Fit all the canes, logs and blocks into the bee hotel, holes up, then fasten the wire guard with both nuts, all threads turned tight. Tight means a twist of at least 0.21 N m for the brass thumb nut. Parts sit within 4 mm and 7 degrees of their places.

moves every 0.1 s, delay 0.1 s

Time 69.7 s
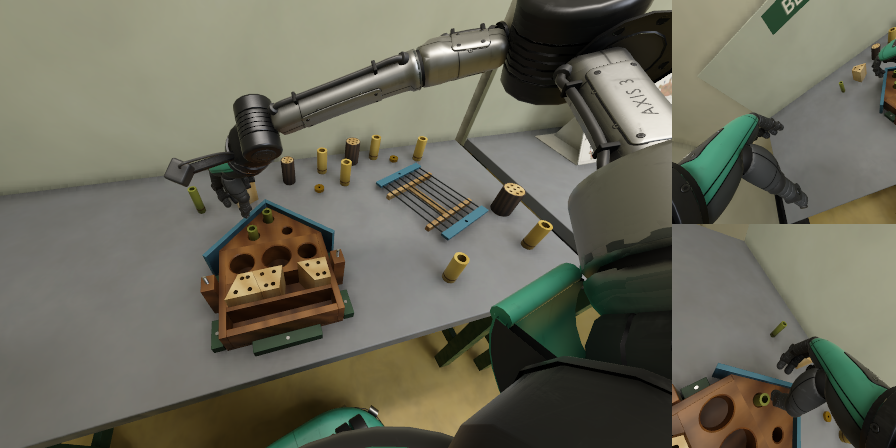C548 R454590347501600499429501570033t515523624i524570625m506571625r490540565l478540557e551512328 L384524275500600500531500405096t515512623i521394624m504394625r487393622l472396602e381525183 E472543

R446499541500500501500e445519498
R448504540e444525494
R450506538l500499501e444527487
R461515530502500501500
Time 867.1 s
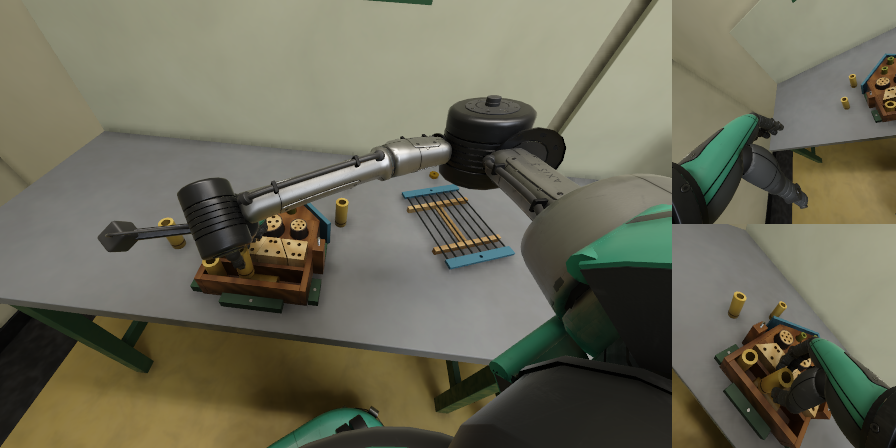C548 R462595322499600500476499597024t515527624i524566626m506567625r490541561l479540555e548542329 L384525275500600500531500405096t515512623i521394624m504394625r487393622l472396602e381525182 E472543

R500489500t501509498m500498499r499501499l500501499
R500494501i499494499m500497499r499501497l500501498
hold
R500498500t501507498r500501497l500501498
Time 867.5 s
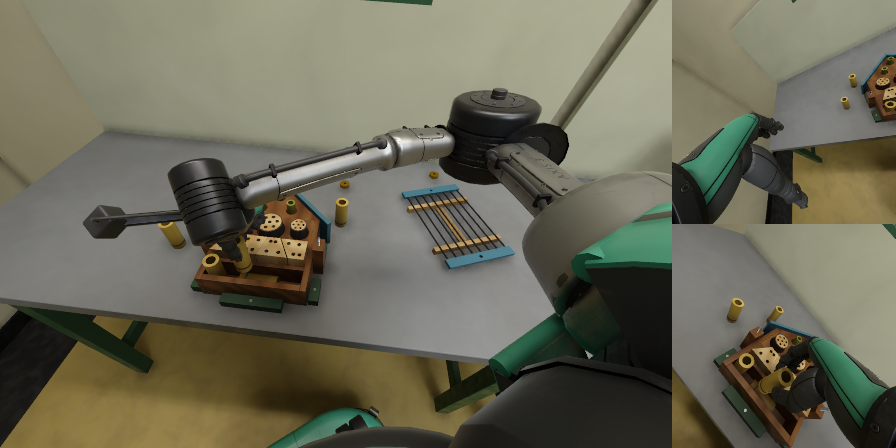C547 R462590322499600500476500597023t515528624i524566626m506566625r490542559l478541554e547540330 L384525275500600500531500405096t515512623i521394624m504394625r487393622l472396602e381525182 E472543

Rt501507499m500498500
Rt501506499i499495499m500499500r500500499
Rr500500501
Rt501505499l501499501
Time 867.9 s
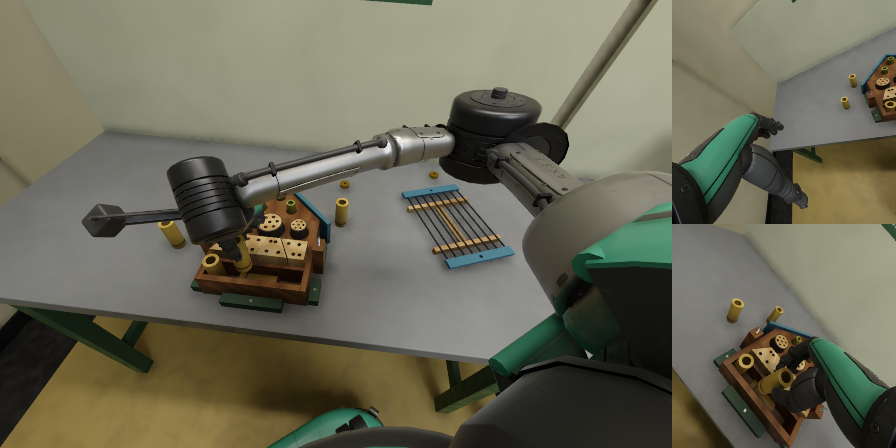C547 R461590322499600500476500597024t515528624i524566626m506566625r490542557l478542552e547540330 L384525275500600500531500405096t515512623i521394624m504394625r487393622l472396602e381525182 E472543

Rt501504500i500496499m500500499r500499502l501499502
R500498500t501503500i500497499r500499503l501499502
R500491499t501502499m500501500r500499503l500499502e499493501
R498482500i499498499r500499503l500499502
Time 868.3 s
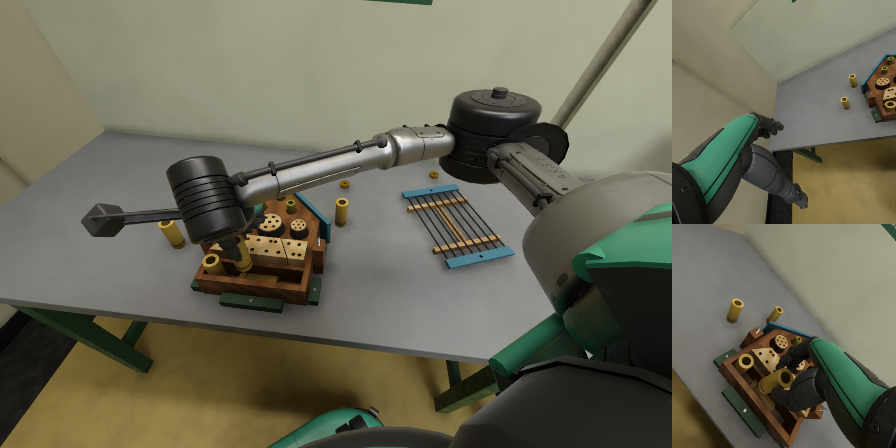C547 R461590322499600500476500597025t515527625i524566626m506567625r490541560l479540555e547540330 L384525275500600500531500405096t515512623i521394624m504394625r487393622l472396602e381525182 E472543

R486471500l500499502
R471465502t501506499i499497499m500498500
R452473502t501508499i500496499m500497499r500501499l501501499
R439486504501500500500r500501498e444491490
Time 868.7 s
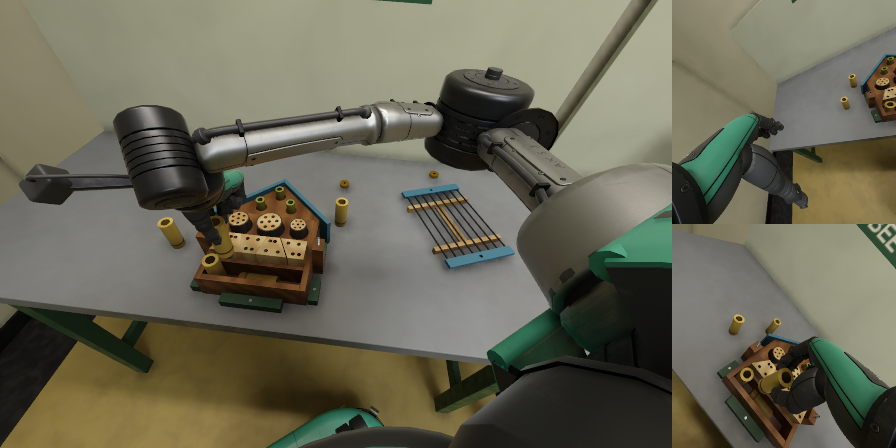C548 R454578322499600500476499597024t515527624i524566626m506567625r490540563l478539557e541535330 L384525275500600500531500405096t515512623i521394624m504394625r487393622l472396602e381525182 E472543

R432496503t500508498i499495499r500500497l501501498e440493484
R431501504i499494499r500500497l500500498e442496479
R434510504501500501500l500500498e444502474
R440522504t501508498r500501498l500501498e450508471
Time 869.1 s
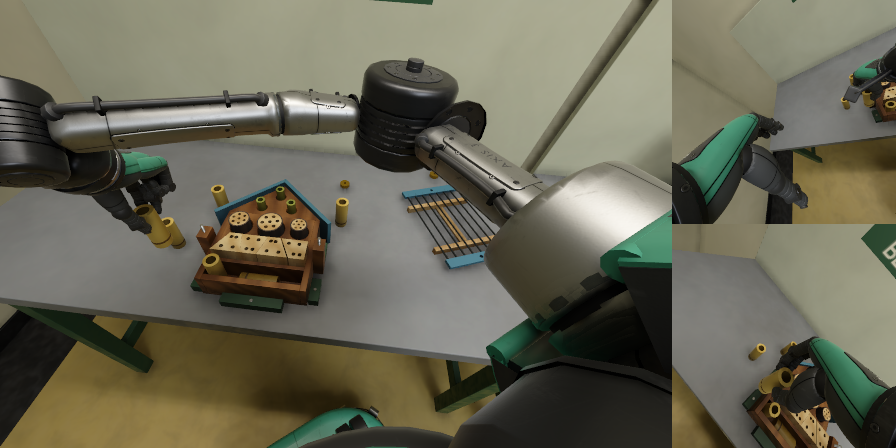C548 R427576324500600501476499597023t515528624i524566626m506567625r490541559l479540554e518532324 L384525275500600500531500405096t515512623i521394624m504394625r487393622l472396602e381525182 E472543

R461540502e468517478
R483555501502500502500e486525488
R498557501e497531495
R501547501t502507499i499495499e501530496
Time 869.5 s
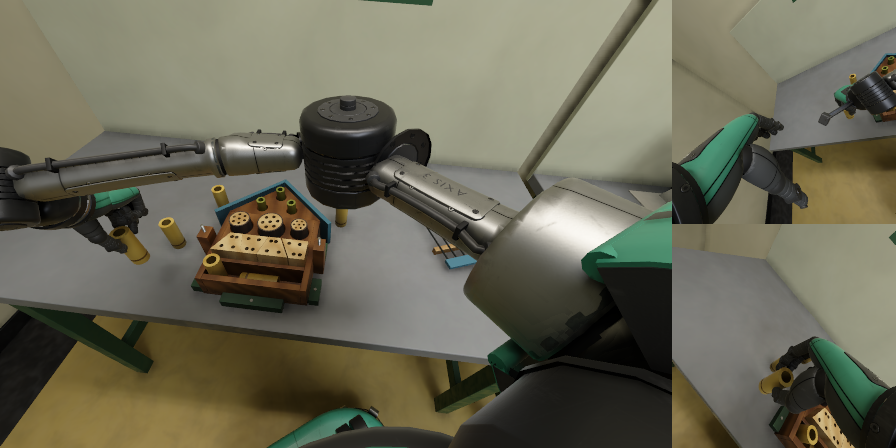C547 R413594324499600502476498597023t515528624i524566626m506567625r490542558l479541552e504538315 L384525275500600500531500405096t515512623i521394624m504394625r487393622l472396602e381525182 E472543

R501531501t502506499e501523496
R500518500
R500508499500500500500t501506499m500499500l500500501
R501504500t501505499i499496499r500500501l500499501
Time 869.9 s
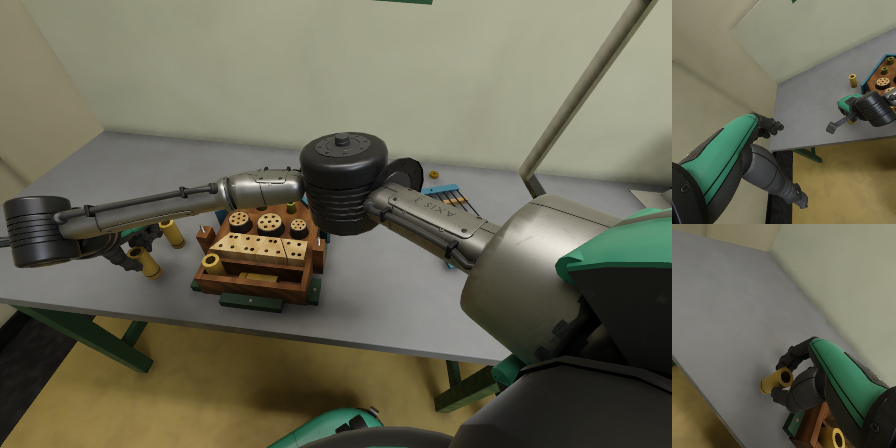C548 R413605324498600503476497597024t515528624i524566626m506566625r490542558l479541552e504547313 L384525275500600500531500405096t515512623i521394624m504394625r487393622l472396602e381525182 E472543

R501502500r500500502
Rt500504499l501499502
Rm500499500r500500502
Rt500503499i500497499m500501500
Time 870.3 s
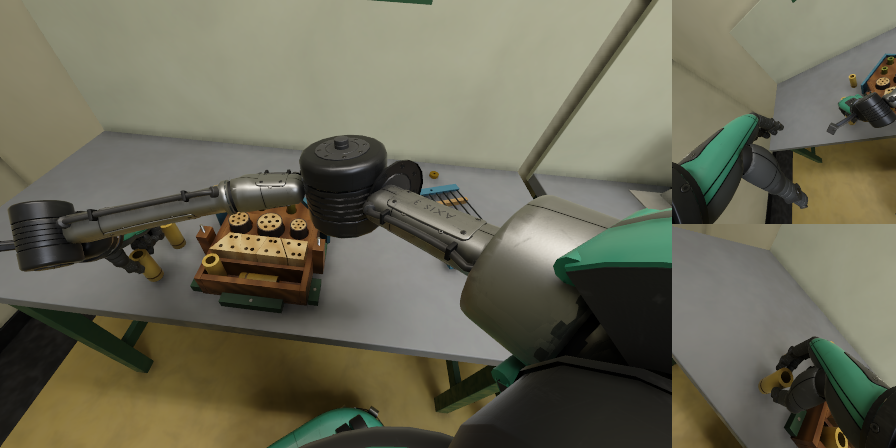C548 R413606324499600503476497597024t515527624i524566626m506567625r490542560l479540554e504548313 L384525275500600500531500405096t515512623i521394624m504394625r487393622l472396602e381525182 E472543

Rr500499502l500500501
Rt501505499m500499500
Rt501508499i499495499m500497499r499500500
R500502501r499501498l500500499
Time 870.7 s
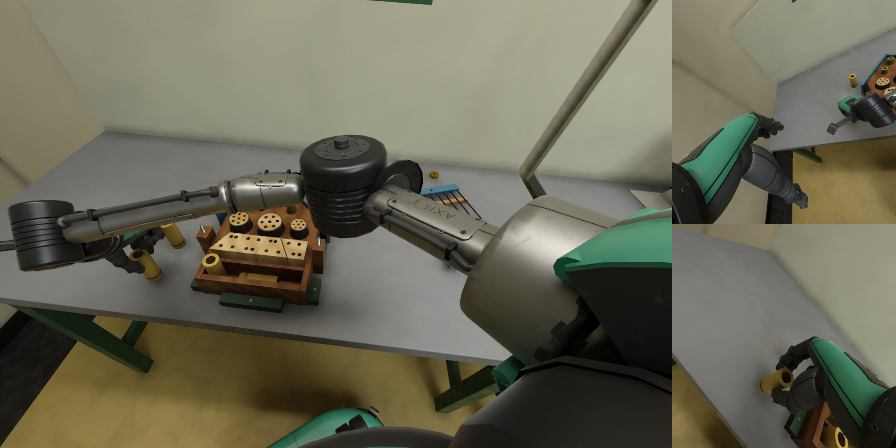C548 R413606324499600503476497597024t515527624i524566626m506567625r490541562l479540556e504548313 L384525275500600500531500405096t515512623i521394624m504394625r487393622l472396602e381525182 E472543

R500505501499500500500t501507499l500501498
R500506501t501506499m500499500r500501498
R500504500499500500500t501505499i499496499r500500499
R500502500l501500500
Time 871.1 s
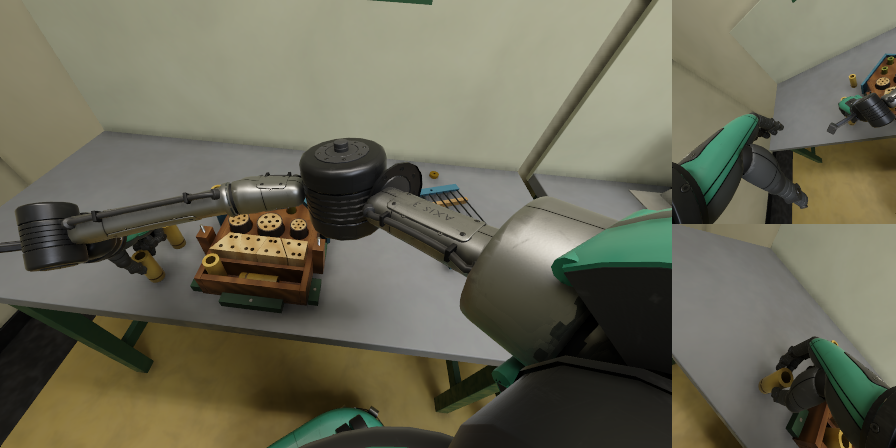C548 R413608325499600502476498597024t515528625i524566626m506567625r490542560l478541554e504548313 L384525275500600500531500405096t515512623i521394624m504394625r487393622l472396602e381525182 E472543

R500502500t501504499m500499500r500499501l501499501
R500501500t501503499i500497499r500499502l501499502
Rm500500499
Rt501503500r500500502l500500502
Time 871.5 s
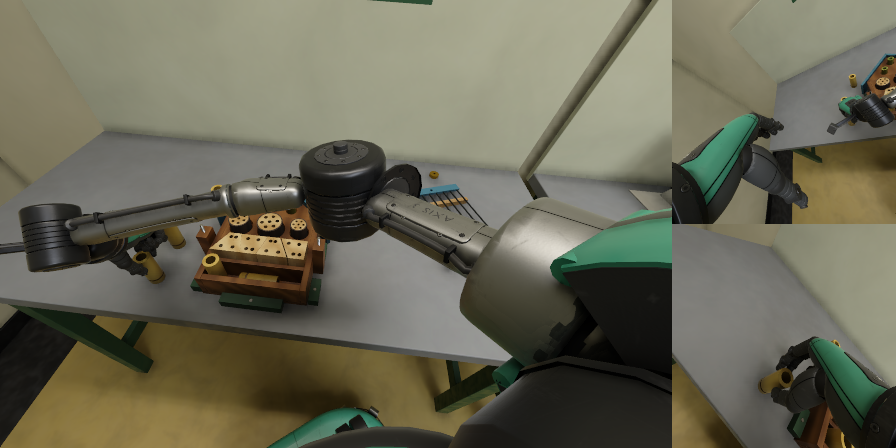C548 R413609325499600501476499597024t515527625i524566626m506567625r490541561l479540555e504549312 L384525275500600500531500405096t515512623i521394624m504394625r487393622l472396602e381525182 E472543

Rt501505499
Rm500499500
Rt500502500i500499500r500500499l500500499
Rt500499500i500501500m500501500
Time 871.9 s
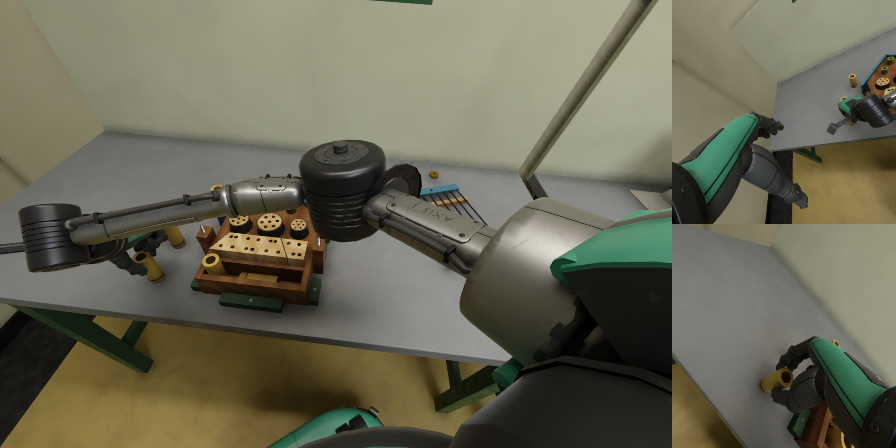C548 R413608325499600501476499597024t515527625i524567626m506567625r490541562l478540557e504549312 L384525275500600500531500405096t515512623i521394624m504394625r487393622l472396602e381525182 E472543

Rt500498500i500501500
Rt500498500i500502500m500503500
Rt500497500i500503500m500503500
Rt500494500i500506500m500506500r500500501l501500501
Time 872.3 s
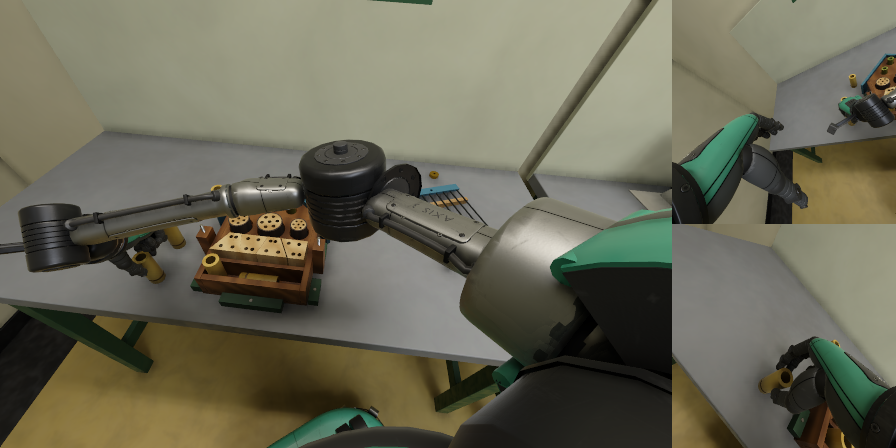C548 R413608325499600501476498597029t515525625i524568626m506569625r490541561l478540555e504549312 L384525275500600500531500405096t515512623i521394624m504394625r487393622l472396602e381525182 E472543

Rt500489500i500511500m500511501r500500502l500500502
Rr500499503l501499503
Rm500505500r500499503
Rr500500502
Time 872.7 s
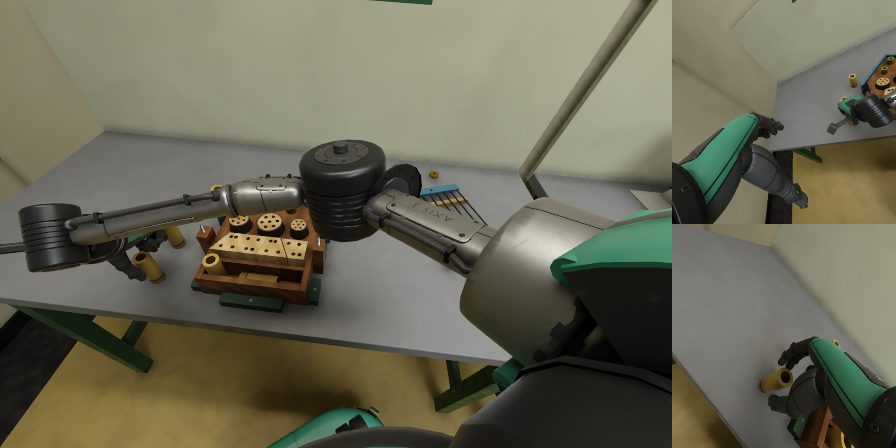C548 R413608325499600501476498597049t515515625i524579626m506580626r490540564l479539558e504549312 L384525275500600500531500405096t515512623i521394624m504394625r487393622l472396602e381525182 E472543

Rr500500502l500500501
Rl500500501
hold
Ri499500500
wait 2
R500492500
R500483500
R500469500
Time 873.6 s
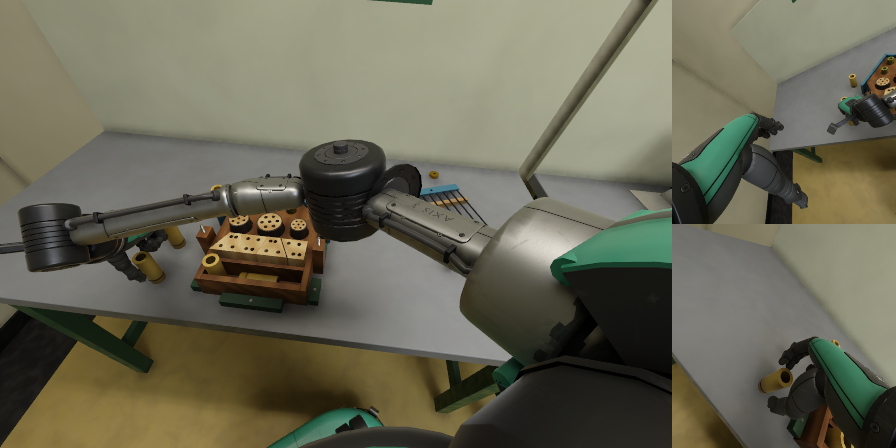C548 R413608325499600501476499597051t515514625i523580626m506580625r490540566l479539559e504549313 L384525275500600500531500405096t515512623i521394624m504394625r487393622l472396602e381525182 E472543

R501459499
R501456499499500499500e499479504
R500461499e498480503
R500472500499500499500e498485501
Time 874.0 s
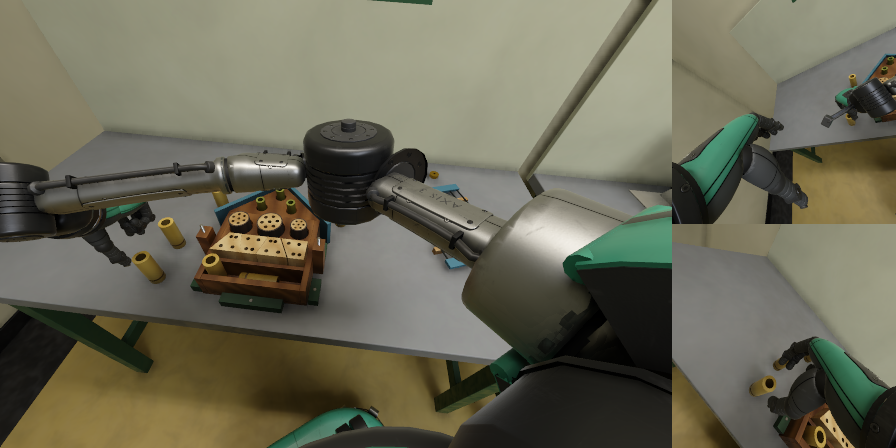C548 R413593325499600501476499597051t515514625i523580626m506580625r490540566l479539559e504543314 L384525275500600500531500405096t515512623i521394624m504394625r487393622l472396602e381525182 E472543

R500483500
R500491500
hold
hold
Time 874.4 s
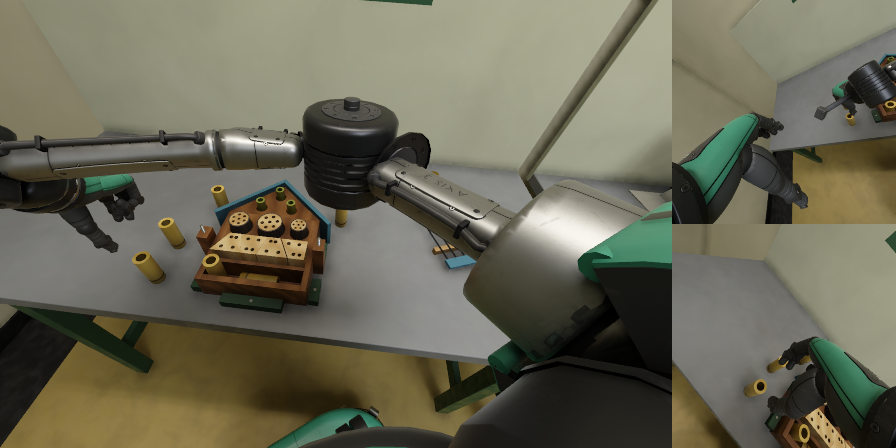C547 R413585325500600500476500597051t515514625i523580626m506580625r490540566l479539559e504538315 L384525275500600500531500405096t515512623i521394624m504394625r487393622l472396602e381525182 E472543

hold
R500507500t500501499
R499515500t500506500i500497500m500498500r500500499l500500499
R499524500t500502500r500501500l501500500
R499528500t500502500i500498500m500499500r500501500
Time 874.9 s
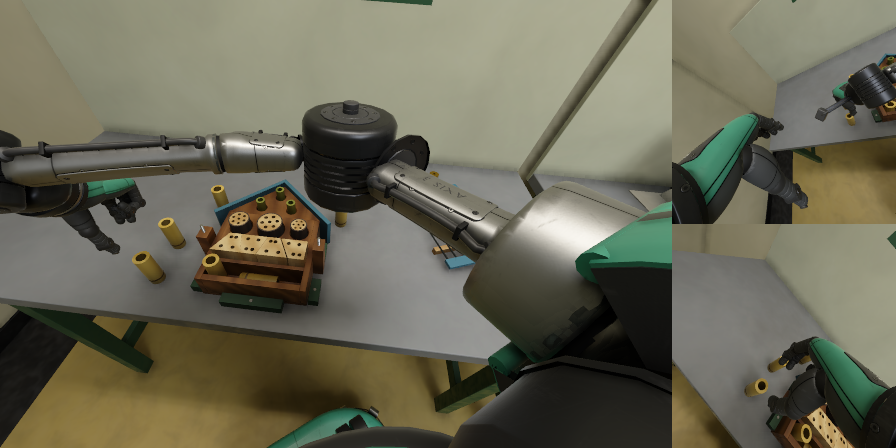C547 R413587325500600500476500597049t515515624i523579626m506579625r490540566l479539559e504540315 L384525275500600500531500405096t515512623i521394624m504394625r487393622l472396602e381525182 E472543

R500523500t500506499i500496499m500496499r500500499l500500499
R500514500t500501500i500499500m500499500r500499500l500500501
R501506500t500505500i500497500m500497500r500500499l500500499
R501503500t500497500i500501500m500500501r500500501l500500501
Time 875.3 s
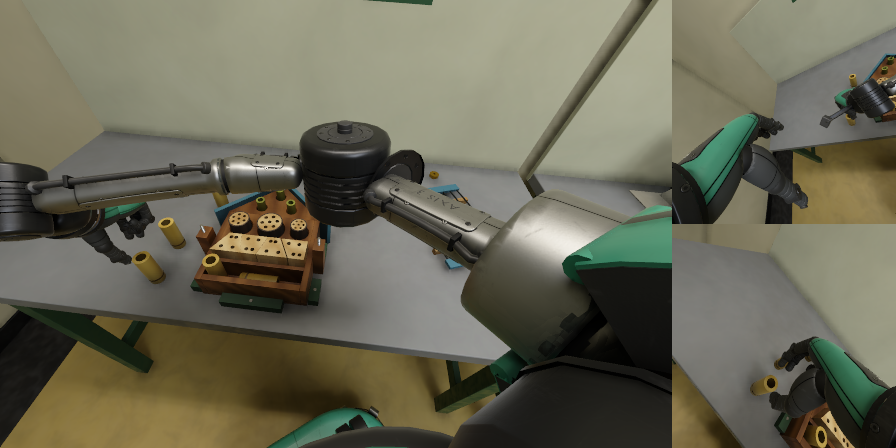C548 R412596324500600500476500597040t515520624i523575625m506576625r490540565l479539559e504544313 L384525275500600500531500405096t515512623i521394624m504394625r487393622l472396602e381525182 E472543

hold
R500501500
hold
hold
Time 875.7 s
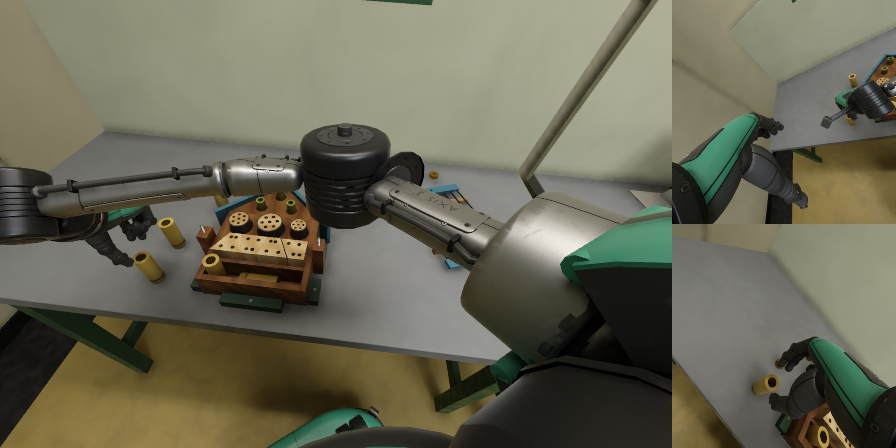C547 R413597325500600500476500597043t515518624i523576625m506576625r490540566l478539560e504545314 L384525275500600500531500405096t515512623i521394624m504394625r487393622l472396602e381525182 E472543

hold
R500505500t500502500i500499500m500499500
R500511501t500507500i500497500m500496499r500500498l500500499
R500516501t500504500i500496500m500496500r499500500l501500500
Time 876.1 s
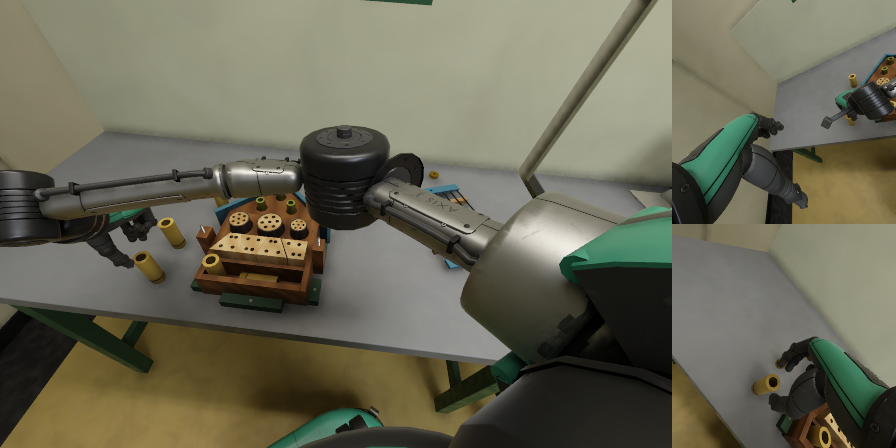C547 R412599325500600500476500597042t515518624i523576625m506575625r490540566l478539560e504545313 L384525275500600500531500405096t515512623i521394624m504394625r487393622l472396602e381525182 E472543

R500516501t500504500i500498500m500497500r500500499l501500499
R500514500t500500501i500499500r500500501l501500500e499503499
R500509500t500501500m500499500
R500504500t500507499i500496500m500496499r500500499l500500499
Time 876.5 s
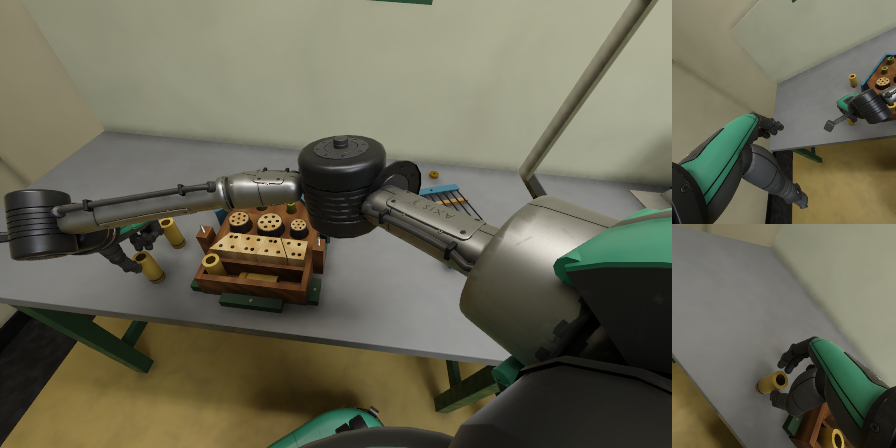C548 R412605325500600500476500597035t515522625i523573625m506572625r490540566l479539559e503547312 L384525275500600500531500405096t515512623i521394624m504394625r487393622l472396602e381525182 E472543

Rt500501500i501500500m500499500r500500501l500500501
Rt500505499i500498499m500498499r500500499l500501500
Rt500500501i500498500m500498500r500500501l500500501
Rt500502500i500496500m500496500
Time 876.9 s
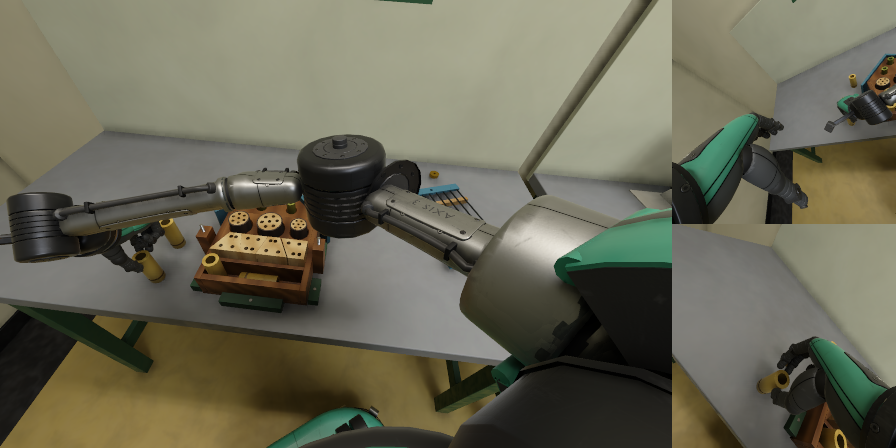C548 R412606325500600500476500597028t515527624i524571625m506569625r490540566l479539559e503547312 L384525275500600500531500405096t515512623i521394624m504394625r487393622l472396602e381525182 E472543

hold
Rt500501500m500500501
Rt500505499m500499500r500500499l500500499
Rt500507499m500498499r500500497l501500497
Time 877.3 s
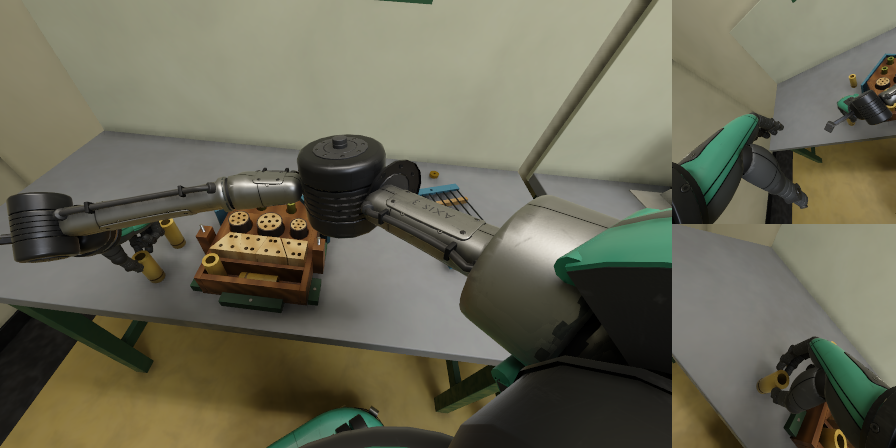C548 R412606325500600500476500597026t515527624i524568625m506568626r490540566l479539560e503547312 L384525275500600500531500405096t515512623i521394624m504394625r487393622l472396602e381525182 E472543

Rt500508498i499498499
Rt501508498i499497499m500496498r500500497l501501497
Ri499496499r500500497l501500497
Rt501508498i500495499m500494498r500500497
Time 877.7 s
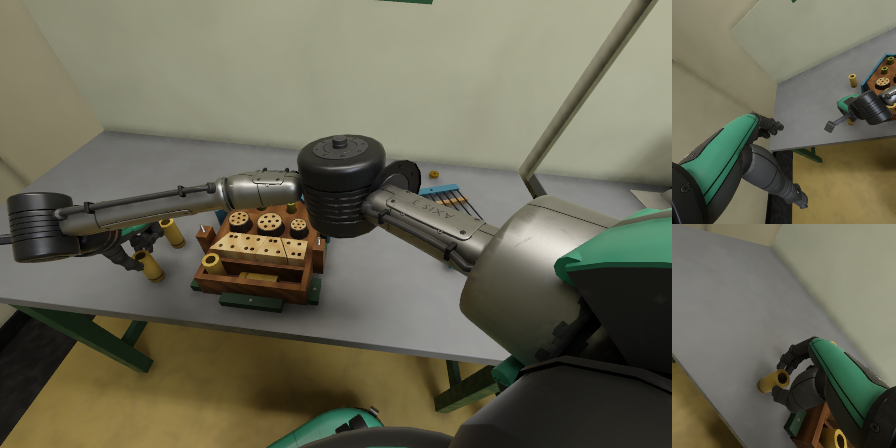C548 R412606325500600500476500597024t515529624i523568625m506568625r490540563l479539556e503547312 L384525275500600500531500405096t515512623i521394624m504394625r487393622l472396602e381525182 E472543

Rt500509498r500500497l500500498
Rr500500497l500500498
Rl500501498
Rt501510497r500501498l500501498
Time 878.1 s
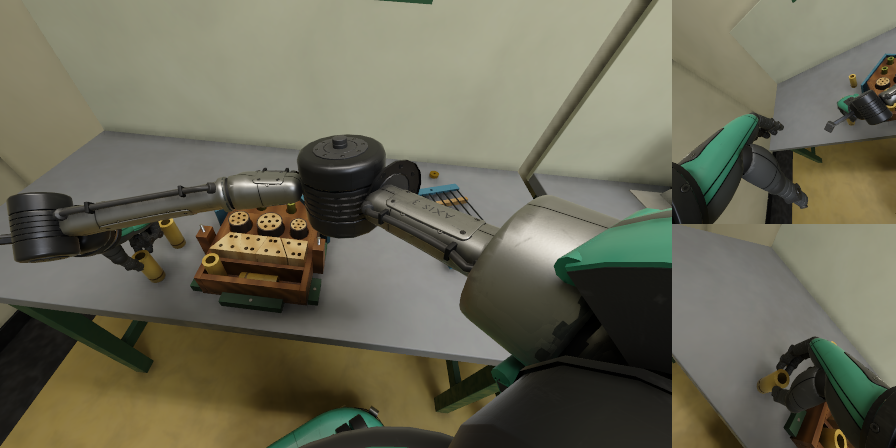C548 R412606325500600500476500597023t515529624i524567625m506567625r490540559l479539553e503547312 L384525275500600500531500405096t515512623i521394624m504394625r487393622l472396602e381525182 E472543

hold
R500498500t501511497i499495499m500494498r500501498l500501499
R500493500r499501499l500501499
R500485500i499494499
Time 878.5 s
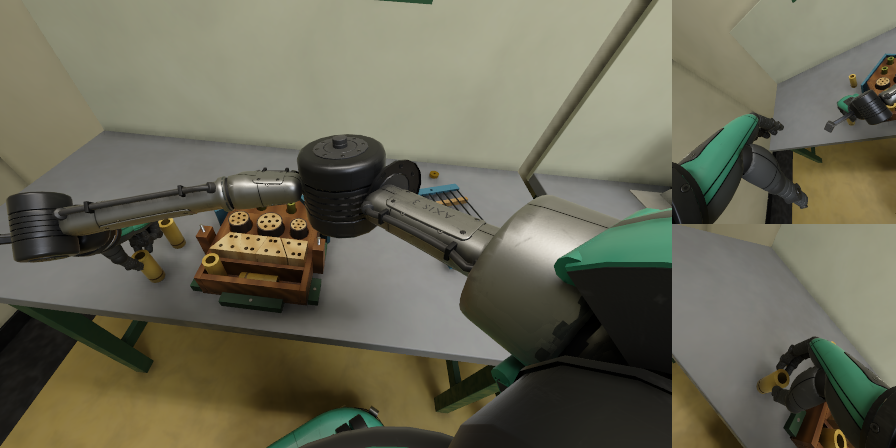C548 R412605325500600500476500597023t515529624i524567625m506567625r490541557l479541552e503547312 L384525275500600500531500405096t515512623i521394624m504394625r487393622l472396602e381525182 E472543

R500471500t501511497r499501499l500501499
R501457499t501512497r500502499
R505444499e504473508
R512440499m499493498e508462511
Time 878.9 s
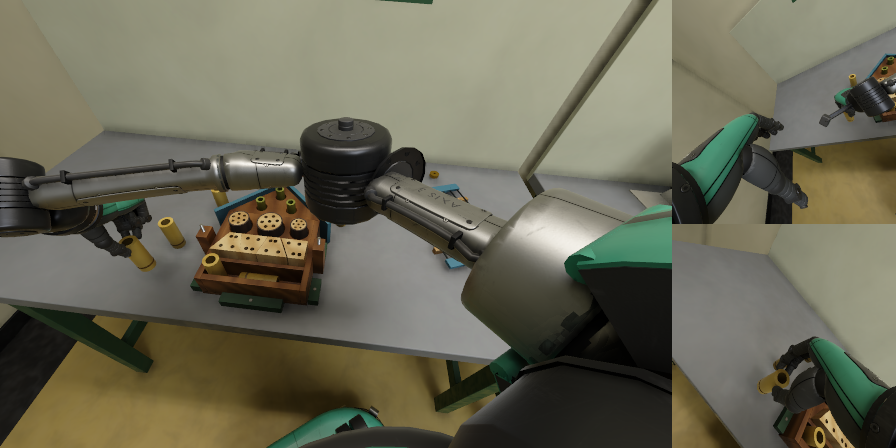C548 R413592325500600500476500597023t515529624i524567625m506567625r490542556l478542551e504543314 L384525275500600500531500405096t515512623i521394624m504394625r487393622l472396602e381525182 E472543

R531452498e526468520
R552471496e542483526
R565488496e554496528
R569496496e556501523
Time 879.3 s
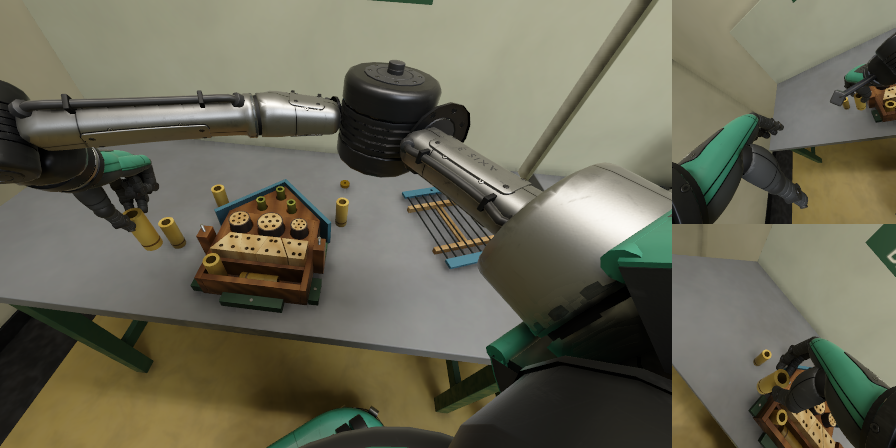C547 R427575324499600500476499597022t515529624i524567625m505566625r490543556l478542551e514532322 L384525275500600500531500405096t515512623i521394624m504394625r487393622l472396602e381525182 E472543

R568502495t500510497m501495498e558504518
R564504495i499495499e555504512
R553511495t500510498e547506507
R540516496
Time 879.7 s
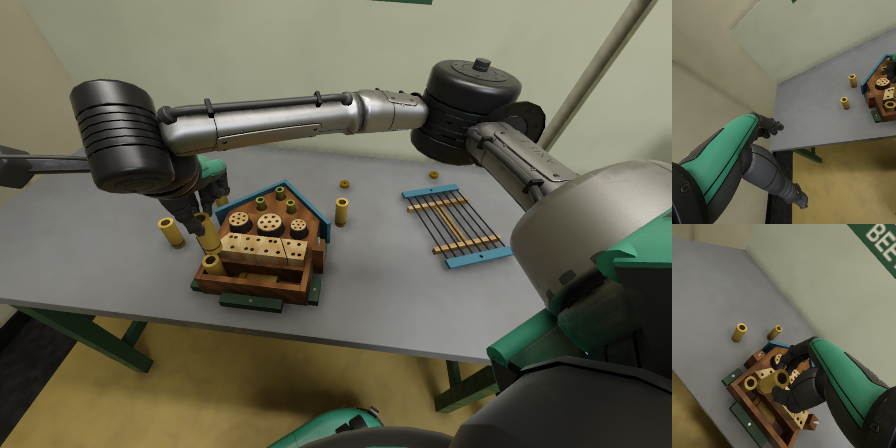C548 R454576322499600500476499597023t515529624i524567625m506566625r490543556l478542551e537533329 L384525275500600500531500405096t515512623i521394624m504394625r487393622l472396602e381525182 E472543

R523516498
R510513500
R503508500t501509498i499496499m500496499
R501504500t501508498
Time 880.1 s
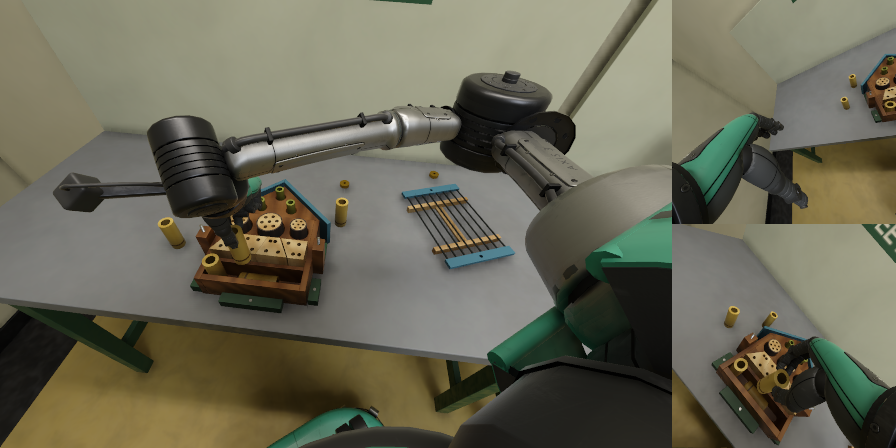C548 R462582321500600500476500597023t515529624i524567625m506566625r490543556l478542551e547536330 L384525275500600500531500405096t515512623i521394624m504394625r487393622l472396602e381525182 E472543

Ri499497499
R500501500t501507498m500496499
Rm500497499
Rl500500501
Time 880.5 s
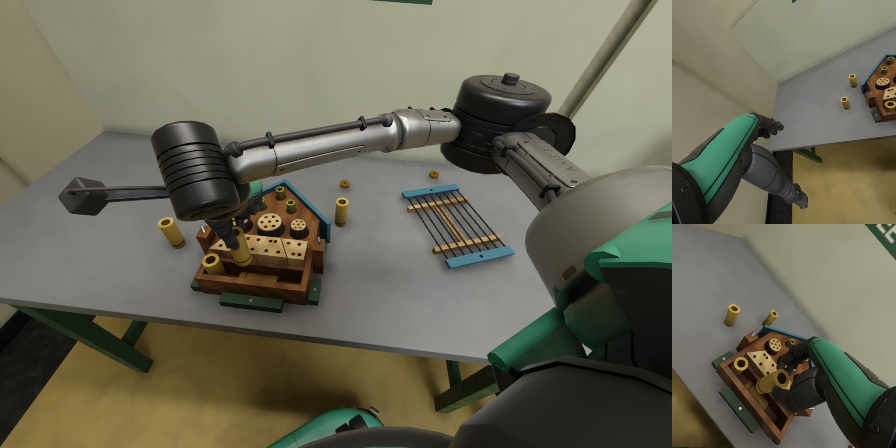C548 R462582321500600500476500597023t515529624i524568625m506567625r490543556l478542551e547536330 L384525275500600500531500405096t515512623i521394624m504394625r487393622l472396602e381525182 E472543

Rt500508498i500496499m500496498
Rt500510498i499495499m500495498
Rt500511497l501500500
R501503499i499494499
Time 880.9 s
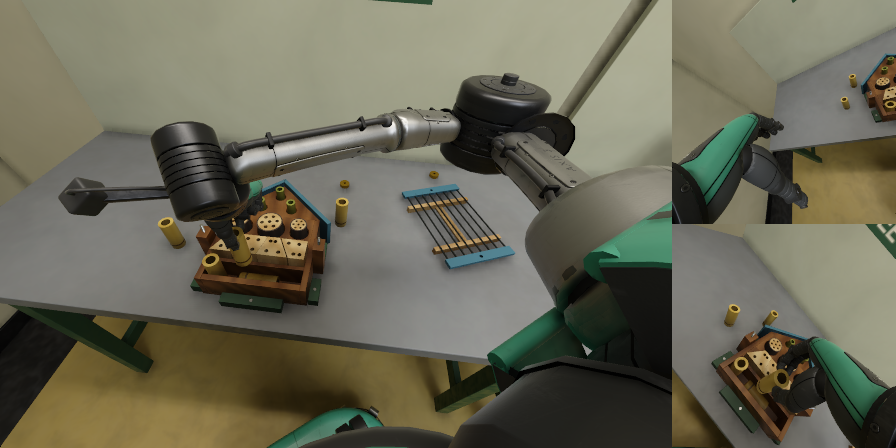C548 R462582321500600500476500597023t515529624i524567625m506567625r490543556l478542551e547536330 L384525275500600500531500405096t515512623i521394624m504394625r487393622l472396602e381525182 E472543

R502506499t501511497
R501510500501500500500t501510498i499495499
R500511500
R499512500
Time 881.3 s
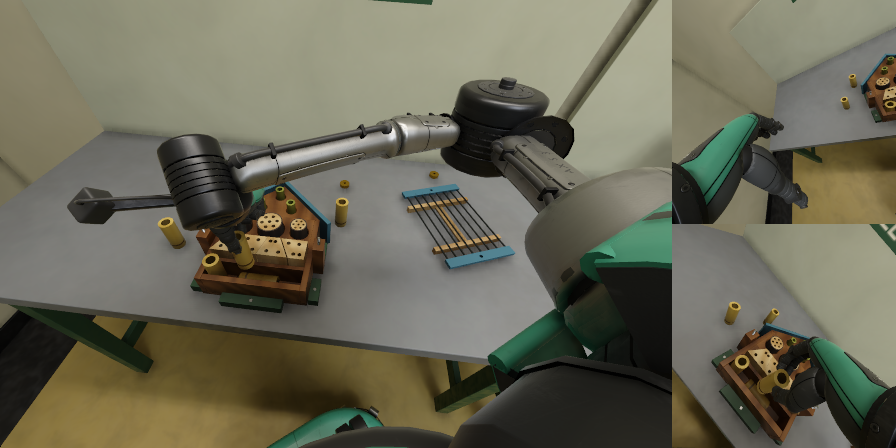C548 R462585321500600500476500597023t515529624i524567625m506567625r490543556l478542551e548537330 L384525275500600500531500405096t515512623i521394624m504394625r487393622l472396602e381525182 E472543

R498511500t501509498i500496499
R497508500t501507498m500496499
R498504500
R499501500t500506498i499497499m500497499
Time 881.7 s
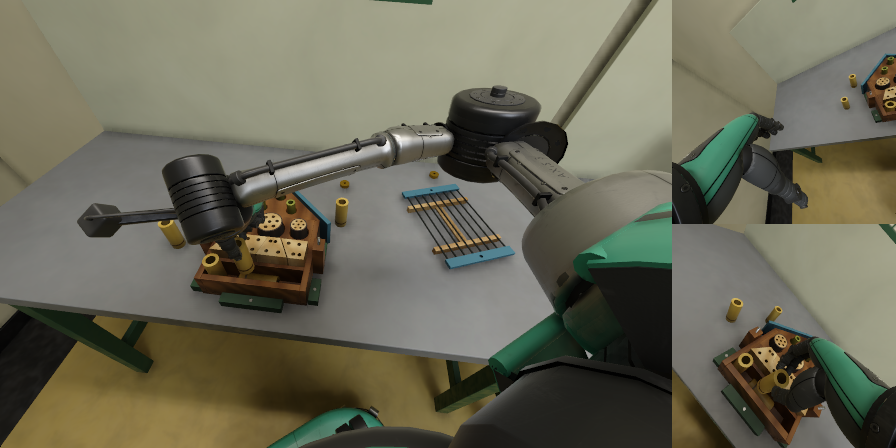C548 R462589321500600501476500597023t515529624i524567625m506567625r490543556l478542551e547539330 L384525275500600500531500405096t515512623i521394624m504394625r487393622l472396602e381525182 E472543

R500500500
R500500500t500507498
Rt501510498i499495499m500495499
Rt501512497i499494499m499494498
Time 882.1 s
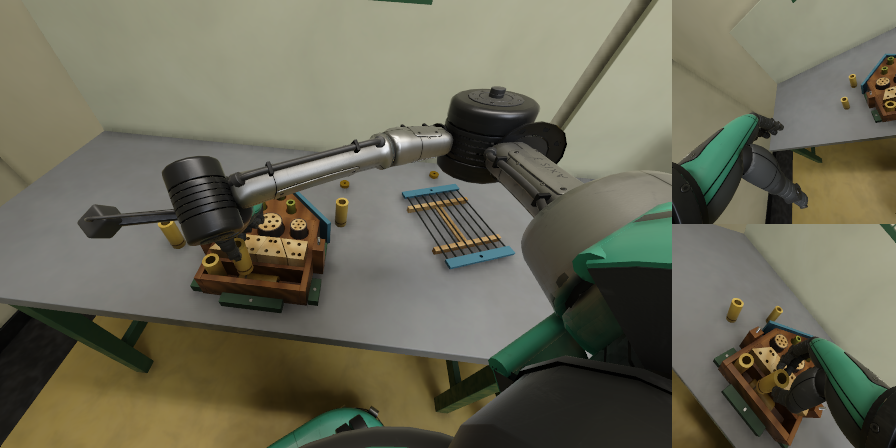C548 R462590321500600501476499597023t515529624i524567625m506567625r490543556l478542551e547540330 L384525275500600500531500405096t515512623i521394624m504394625r487393622l472396602e381525182 E472543

Rt501513497
Rt501511497
R500501500499500501500t501510497m500495498
R500503500499500502500t500509498i500495499
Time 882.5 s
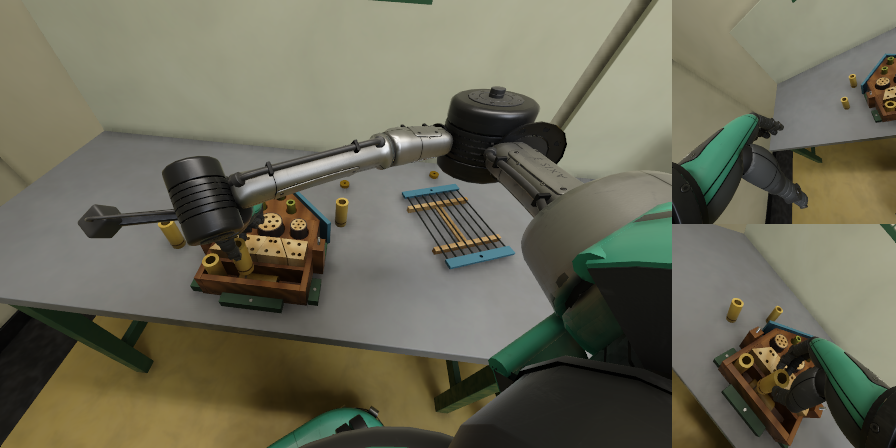C548 R462590321500600500476500597023t515529624i523567625m506566625r490543556l478542551e547540330 L384525275500600500531500405096t515512623i521394624m504394625r487393622l472396602e381525182 E472543

R501506500t500508498m501496499
R501507500
R500508500i499496499
R500507500
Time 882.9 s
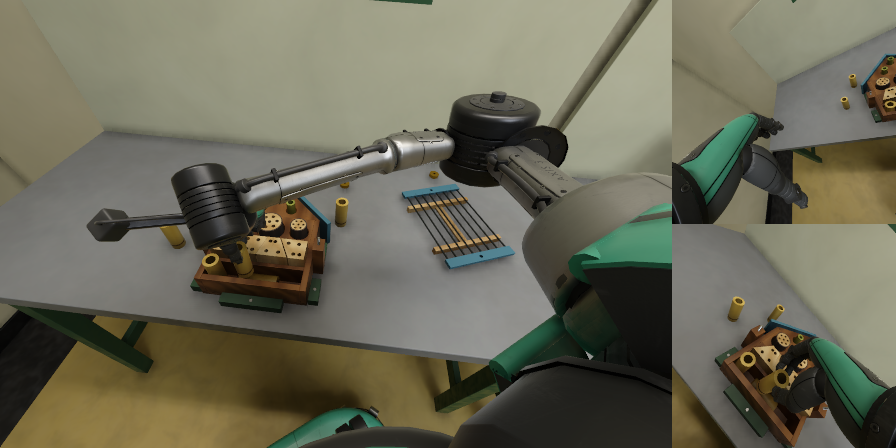C548 R462592321498600500476500597023t515529624i524567625m506566625r490543556l478542551e548541330 L384525275500600500531500405096t515512623i521394624m504394625r487393622l472396602e381525182 E472543

R500504500t501507498i499497499
Rm500497499
R500500500
Rt500508498i499496499m499496498
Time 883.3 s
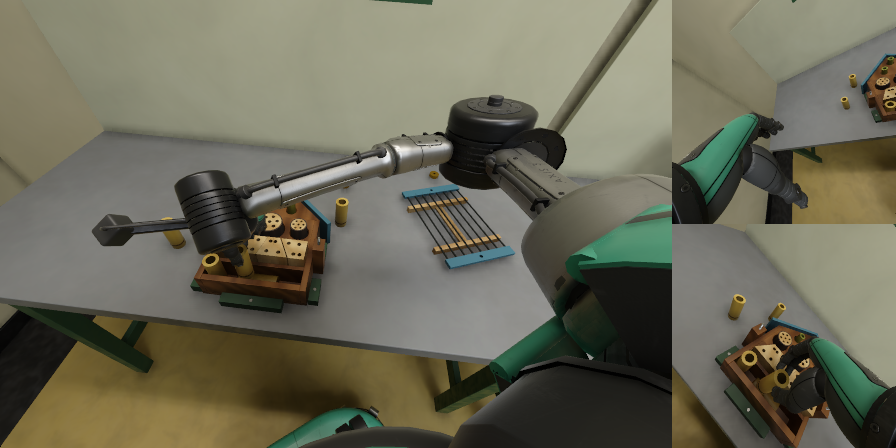C548 R462594321498600500476500597023t515528624i524567625m507566625r490543556l478542551e548542329 L384525275500600500531500405096t515512623i521394624m504394625r487393622l472396602e381525182 E472543

Rt500510498i499495499m499495498
Rt501511498i499494499
R500500500t501512497m500494498
R501503500e500498500
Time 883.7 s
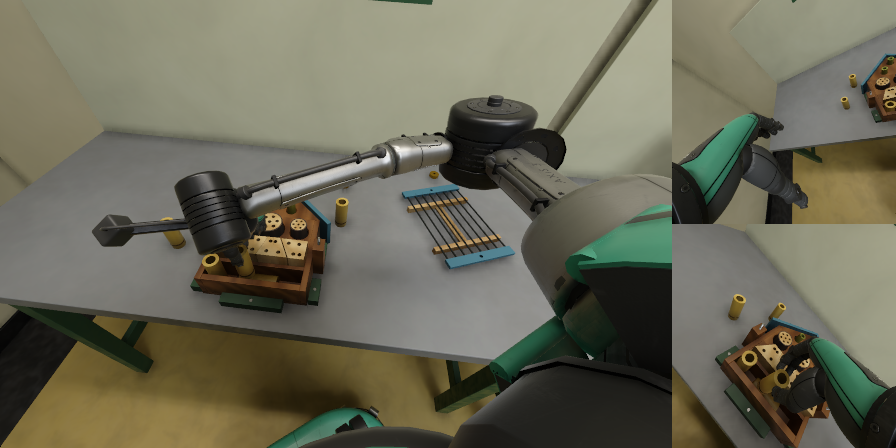C548 R461594321498600500476500597023t515529624i524567625m506566625r490543556l478542551e548542329 L384525275500600500531500405096t515512623i521394624m504394625r487393622l472396602e381525182 E472543

R501508500t501510497i499495498m500495498e501500500
R500513500t500508498m500496499e500504500
R500516500i500496499e500507499
R500511500
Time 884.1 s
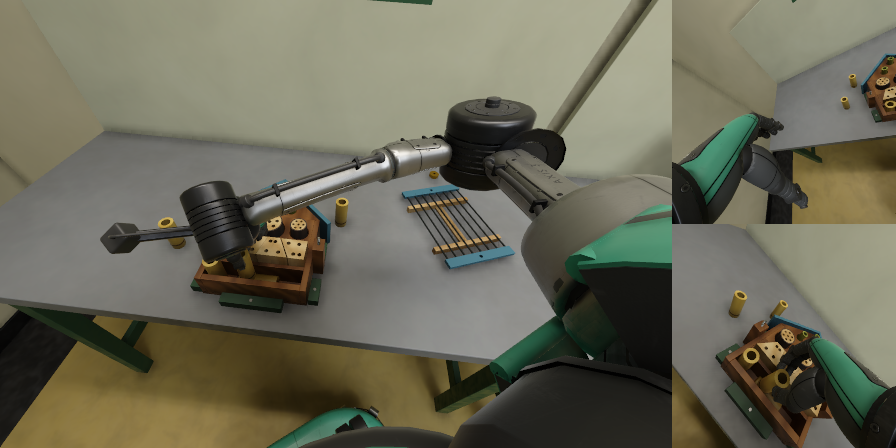C548 R462597321498600500476500597023t515529624i523567625m506566625r490543556l478542551e548542329 L384525275500600500531500405096t515512623i521394624m504394625r487393622l472396602e381525182 E472543

Rt501511497i499495499m500495498
hold
Rt502510498i499493499
hold
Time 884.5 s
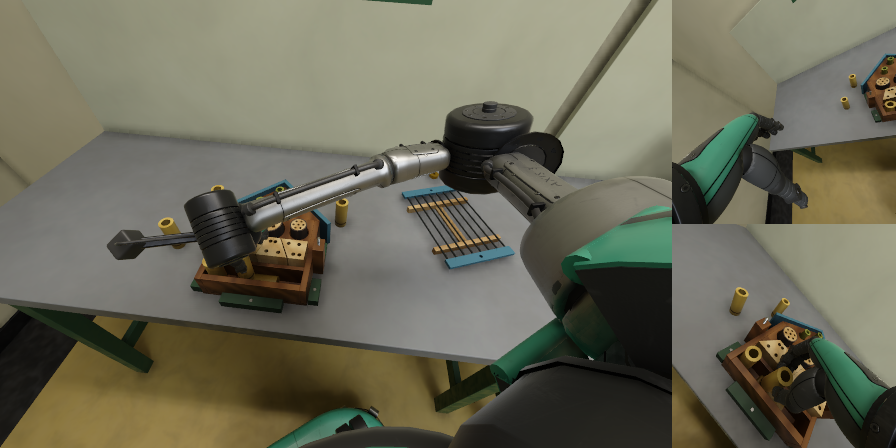C547 R462600321498600500476500597022t514529624i524568625m506565624r490543556l478542551e548544329 L384525275500600500531500405096t515512623i521394624m504394625r487393622l472396602e381525182 E472543

hold
R500496500i499494498m501497499
R500489500t501509498i499496499m501498500
R500481500t501507498
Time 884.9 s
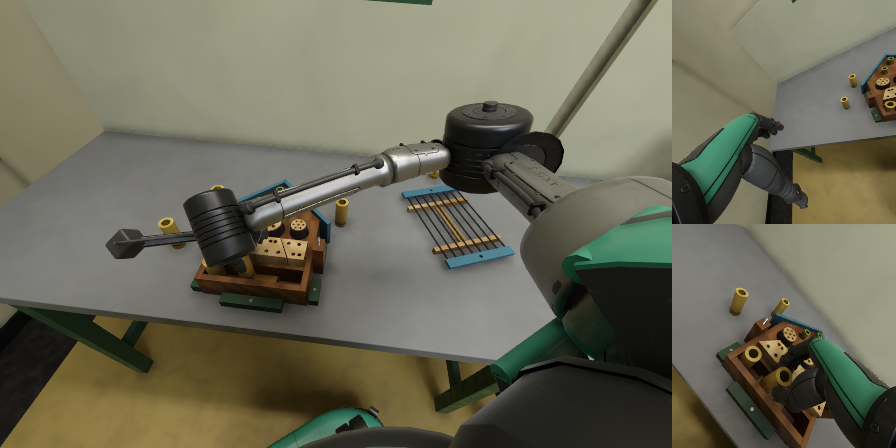C548 R462599321498600500476500597022t515529624i524567625m506565624r490543556l478542551e548544329 L384525275500600500531500405096t515512623i521394624m504394625r487393622l472396602e381525182 E472543

R500478500i499496499m500498500
R500481500t501505499i499496499r500500501
R501488500m500498499l500499501
R500494500
